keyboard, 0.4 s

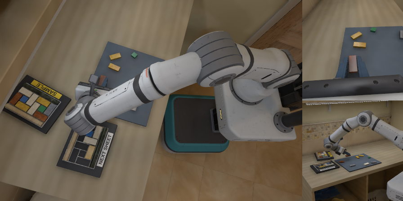R -75 672 298, 13 58 80, 99 0 -16, 20. Camera 733, 15 94 32, 99 -16 0

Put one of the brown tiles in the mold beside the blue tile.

> a8 r21 s47 q24 x4
